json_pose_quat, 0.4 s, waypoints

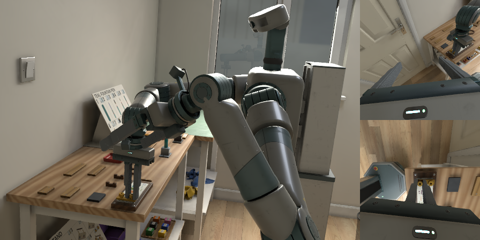R 464 228 822, 0 0 -100, 99 -16 0, 17. L 391 522 1087, 76 -26 -59, -43 -89 -15, 128. Base. Camera 113 1365 1349, 18 -96 -22, -98 -19 7
{"right": {"position": [0.464, 0.228, 0.822], "rotation": [0.002, -0.760, -0.650, 0.000], "gripper": 0.017}, "left": {"position": [0.391, 0.522, 1.087], "rotation": [0.031, 0.863, -0.231, 0.449], "gripper": 0.128}, "base": [0.000, 0.000, 0.000]}

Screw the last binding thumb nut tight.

{"right": {"position": [0.465, 0.227, 0.822], "rotation": [0.001, -0.977, -0.213, 0.001], "gripper": 0.000}, "left": {"rotation": [0.031, 0.862, -0.231, 0.449]}}
